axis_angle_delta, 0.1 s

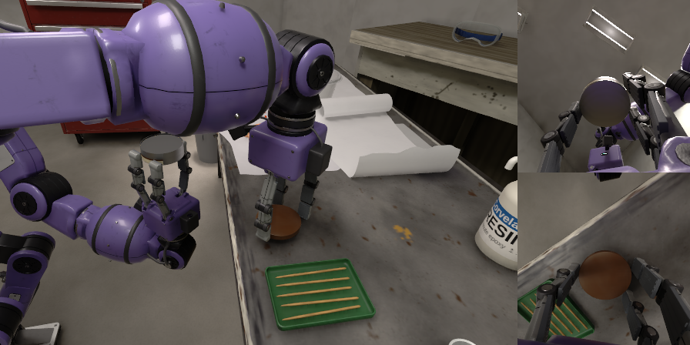R 775 -222 818, -1 0 -100, 71 71 -1, 74. L 588 -91 861, 0 0 100, -70 -71 0, 69. Camera 657 -597 1169, 17 81 -56, 98 -17 5

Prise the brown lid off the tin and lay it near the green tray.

right position: 0.2 -0.2 -1.7; rotation: 0.20 -0.98 -0.01 0.5; gripper: 9.0
left position: 0.0 0.0 0.0; rotation: -0.17 -0.98 -0.13 0.1; gripper: 5.7
